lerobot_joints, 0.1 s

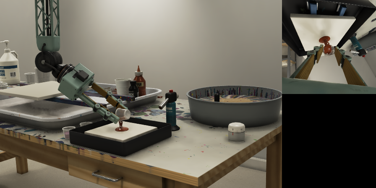R joints 11 57 126 51 -55 -148, 728 -355 891, 35 -71 -60, 91 12 39, 51. Torso joints 224. Base. Camera -361 -1372 1236, 76 62 -18, 63 -78 -4
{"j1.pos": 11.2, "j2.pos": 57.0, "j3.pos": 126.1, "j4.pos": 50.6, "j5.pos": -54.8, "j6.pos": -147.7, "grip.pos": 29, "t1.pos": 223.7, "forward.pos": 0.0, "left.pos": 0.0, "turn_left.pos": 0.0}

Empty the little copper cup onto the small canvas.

{"j1.pos": 8.7, "j2.pos": 60.5, "j3.pos": 126.3, "j4.pos": 53.0, "j5.pos": -64.0, "j6.pos": -150.7, "grip.pos": 28, "t1.pos": 223.7, "forward.pos": 0.0, "left.pos": 0.0, "turn_left.pos": 0.0}
